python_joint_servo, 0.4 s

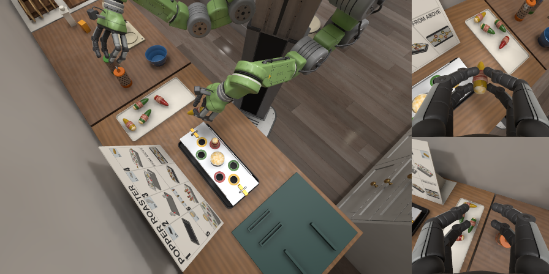R joints 54 -21 84 72 80 -127 100, 462 -483 1136, 71 -1 -71, -2 -100 0, 40, tips 18 -27 146, 18 28 146, -18 28 147, -18 -28 146. L joints -26 -25 96 46 62 -113 98, 466 -110 1051, 15 -54 -83, -89 -44 13, 6, tips 18 12 143, 18 -10 142, -18 -20 146, -18 20 146. Torso joints 740. Base. Camera 769 95 1674, -32 -20 -93, -46 89 -3
right.servo_j([0.943, -0.366, 1.466, 1.259, 1.400, -2.217, 1.751])
right.gripper.move(0.040)
right.move_thumb(0.018, -0.027, 0.146)
right.move_index(0.018, 0.028, 0.146)
right.move_middle(-0.018, 0.028, 0.147)
right.move_ring(-0.018, -0.028, 0.146)
left.servo_j([-0.454, -0.440, 1.678, 0.806, 1.087, -1.974, 1.713])
left.gripper.move(0.006)
left.move_thumb(0.018, 0.012, 0.143)
left.move_index(0.018, -0.010, 0.142)
left.move_middle(-0.018, -0.020, 0.146)
left.move_ring(-0.018, 0.020, 0.146)
torso.move(0.740)
base.move(0.000, 0.000, 0.000)

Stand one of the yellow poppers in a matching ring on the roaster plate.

right.move_thumb(0.018, -0.028, 0.146)
right.move_index(0.018, 0.028, 0.147)
right.move_ring(-0.018, -0.028, 0.147)
left.servo_j([-0.357, -0.254, 1.681, 0.621, 1.022, -2.148, 1.926])
left.move_index(0.018, -0.009, 0.142)
left.move_middle(-0.018, -0.009, 0.142)
left.move_ring(-0.018, 0.008, 0.143)
